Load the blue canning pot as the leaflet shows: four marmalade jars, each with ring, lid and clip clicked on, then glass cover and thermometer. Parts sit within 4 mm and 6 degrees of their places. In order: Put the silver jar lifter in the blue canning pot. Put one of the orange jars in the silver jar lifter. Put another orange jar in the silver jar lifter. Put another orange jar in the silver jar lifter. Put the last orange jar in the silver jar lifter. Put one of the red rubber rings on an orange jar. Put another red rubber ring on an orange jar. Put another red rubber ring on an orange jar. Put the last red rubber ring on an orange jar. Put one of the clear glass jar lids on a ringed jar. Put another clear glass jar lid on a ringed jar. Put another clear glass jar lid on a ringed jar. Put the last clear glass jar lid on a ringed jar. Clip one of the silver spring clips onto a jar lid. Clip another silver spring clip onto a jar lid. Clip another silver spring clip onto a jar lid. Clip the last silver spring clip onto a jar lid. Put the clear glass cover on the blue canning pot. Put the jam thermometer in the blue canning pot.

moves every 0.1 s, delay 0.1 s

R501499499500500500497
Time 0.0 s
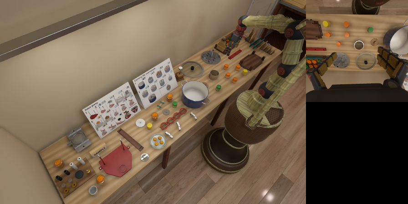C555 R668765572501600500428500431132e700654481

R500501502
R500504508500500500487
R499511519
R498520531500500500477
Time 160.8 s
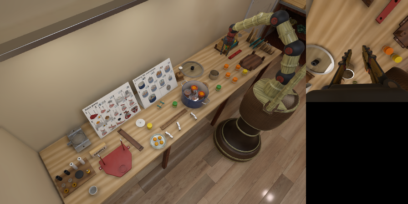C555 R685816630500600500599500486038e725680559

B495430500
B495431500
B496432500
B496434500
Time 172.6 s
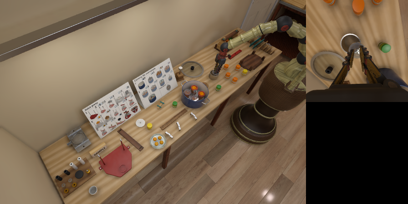C555 R649826570500600500527500404020e733693558

B501528500
B501515500
hold
hold
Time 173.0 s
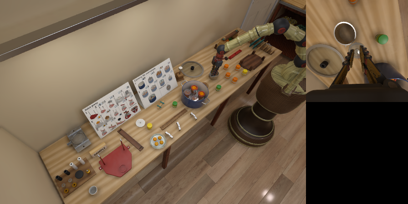C555 R643825566500600500527500404020e728692553

hold
hold
R500492498
R500483498
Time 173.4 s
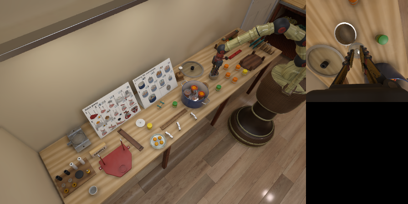C555 R643825566500600500527500404020e728692553

R497470493500501500500
R493462484500502500500
R484460470500506500500
R476466457500509500500
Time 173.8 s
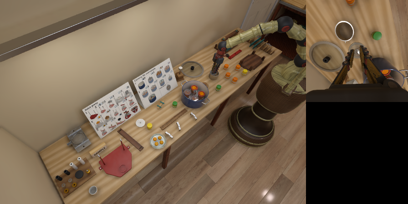C555 R639810559500600500522500403020e731687549

R471475450500510500500
R470481448499510500500
R470485447499510500500
R470489447499510501500
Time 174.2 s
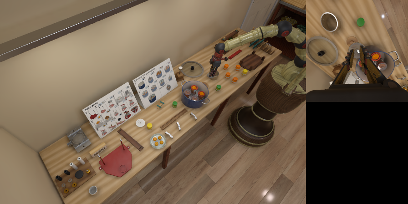C555 R626802537501600500507500400020e724692539

R470496446499510501500
R471504448499510501500
R476522456499508501500
R483539467499505501500
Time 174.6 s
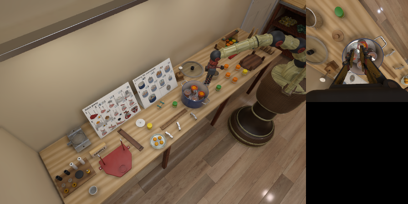C555 R613805515501600500493500400020e714706528

R492547483499503501500
R498544496
R502532502
R503519502
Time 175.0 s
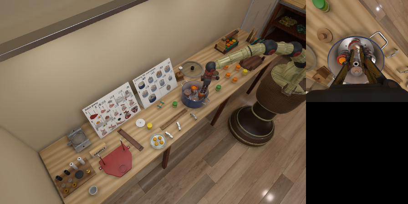C555 R610824510501600500490500400020e708718525

R502507501
hold
hold
hold
hold
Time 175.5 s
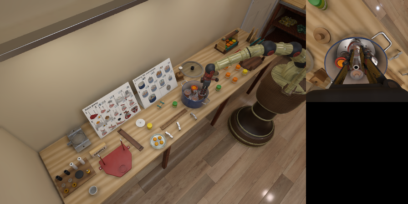C555 R610827510500600499490499400020e708719525

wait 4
R503497499
hold
hold
hold
R501498503
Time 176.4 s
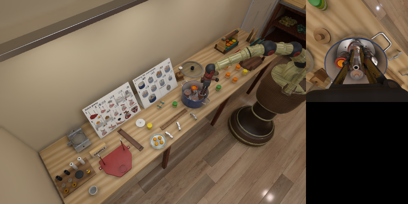C555 R610826510500600499490500400020e708718525

R502499505
R502500505
R502501503
R502502501
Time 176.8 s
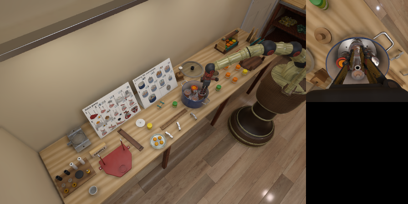C555 R610827512500600499490499400020e708719526

R502502500
R502502500
R502501500
R502500500
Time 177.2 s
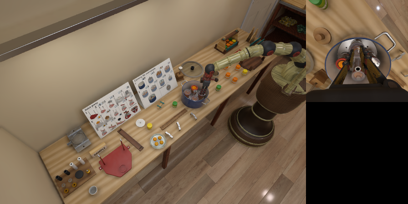C555 R610829512500600500490500400020e708719526

hold
hold
R502499500500500500515
hold
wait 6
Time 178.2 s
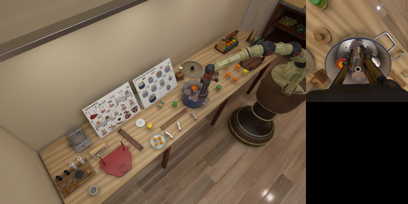C555 R610829512500600500490500400020e708720526

hold
hold
hold
hold
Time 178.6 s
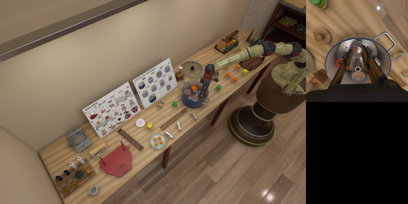C555 R610829512500600500490500400034e708720526

hold
hold
R502492500
R502482500
R503464503
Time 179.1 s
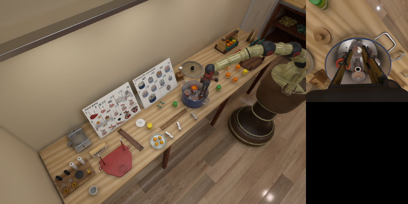C555 R610828512500600500490500400035e708718526

R508452510
R517453527500502501500
R527463543500504500500
R532477553500505499500
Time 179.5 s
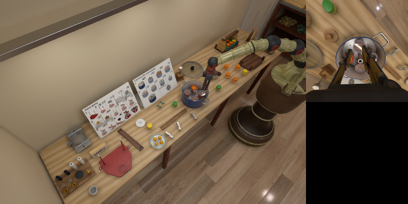C555 R615810520499600500488500401035e717702532

R534488557500505499500
R535494558500505499500
R535493558501505499500
R536492558501506499500
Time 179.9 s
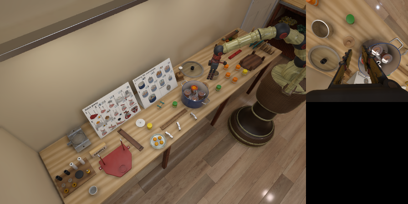C555 R631805547499600499480499402035e727689544

R535492559501505500500
R535492559501505500500
R535492559500505499500
R535493559500505499500
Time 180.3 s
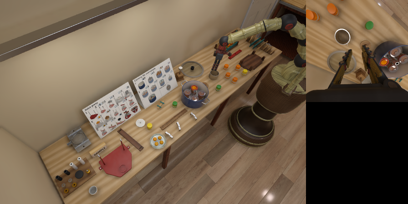C555 R646802573499600499472499404035e738682555

R535493559501505499500
R536492558501506499500
R536492558501506499500
R535493559501505500500
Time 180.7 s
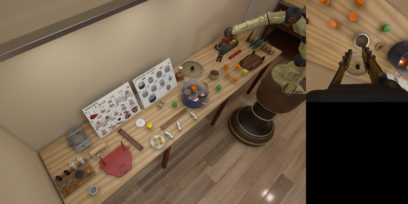C555 R659800595499600499465499406035e747677565

R535493559501505500500
R535492559501505499500
R535492559501505499500
R535492559501505499500
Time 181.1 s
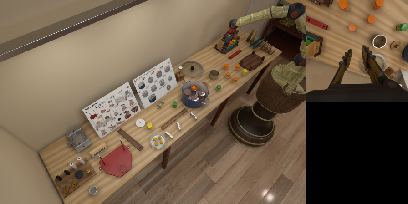C555 R674798620499600499458499409035e754675575

R535492559501505499503
R535493559501506500500
R536493559501506500503
R536494559501505499503
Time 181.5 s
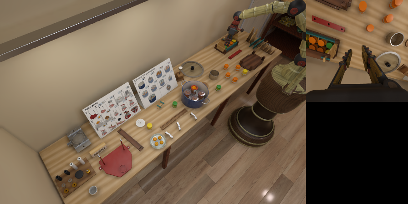C555 R689795646499600499451499413035e760676586

R535494559501505499500
R535497559501505500500
R535498559501505500500
R536498559501505499500
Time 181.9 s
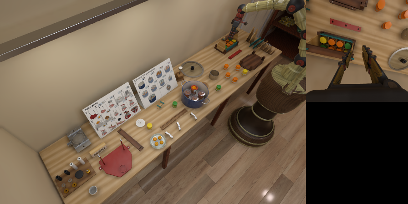C555 R704794671499600499445498417038e765681599

R535498559502505499500
R535499558501505500500
R535499558501505500500
R536499558501506500500
